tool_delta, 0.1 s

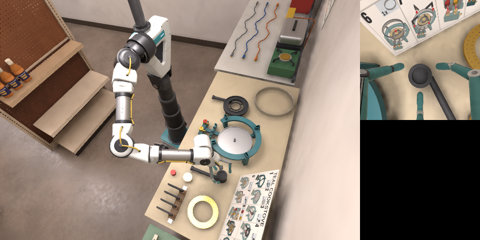R 68 1149 406, 30 94 -17, -95 29 -12, 82, tips 0 -47 199, 41 24 199, -41 24 200. Base. Camera 1222, -12 82 56, 99 14 0

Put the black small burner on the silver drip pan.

R495506527500499499499t500501500i499499500m501499500 B500500500
